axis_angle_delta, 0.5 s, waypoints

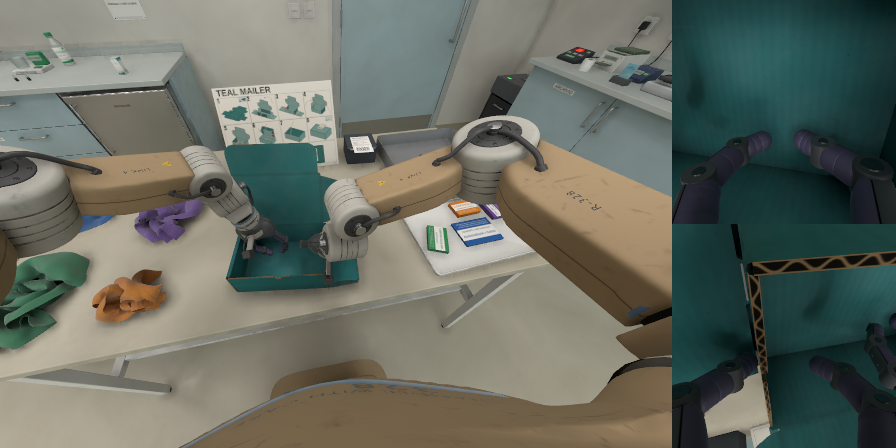R 443 -30 48, 54 15 -83, 11 96 25, 42, tips 0 -30 146, 0 29 147. L 469 97 21, 4 -22 -97, 8 97 -22, 17, tips 0 16 145, 0 -18 146. Base. Head -10 50. Camera 95 -12 560, 63 -11 -77, -17 -99 0

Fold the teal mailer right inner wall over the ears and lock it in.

right position: 0.4 -0.6 -1.4; rotation: -0.78 -0.60 -0.18 11.1; gripper: 0.0; thumb: 0.0 2.7 -0.8; index: 0.0 -3.7 -1.4
left position: -0.3 -0.1 -1.4; rotation: -0.87 0.46 -0.16 0.5; gripper: 3.7; thumb: 0.0 1.9 0.6; index: 0.0 0.0 0.0
base: 0.0 0.0 0.0
